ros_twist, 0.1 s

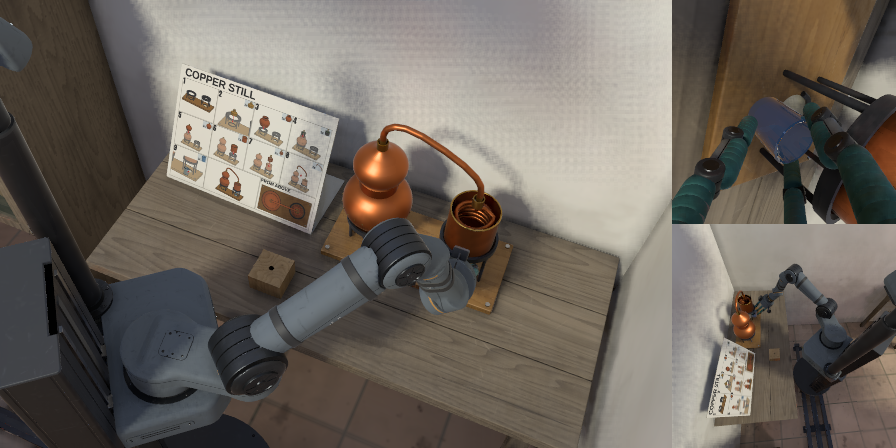R 701 134 786, 43 52 -73, -42 84 35, 52. Base. Camera 171 -600 2121, 18 57 -80, 95 -30 1

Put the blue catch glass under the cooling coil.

twist: {linear: {x: 0.000, y: 0.000, z: 0.000}, angular: {x: 0.00, y: 0.00, z: 0.00}}
gripper: {position: 0.062}
cmd_vel: {linear: {x: 0.000, y: 0.000}, angular: {z: 0.00}}
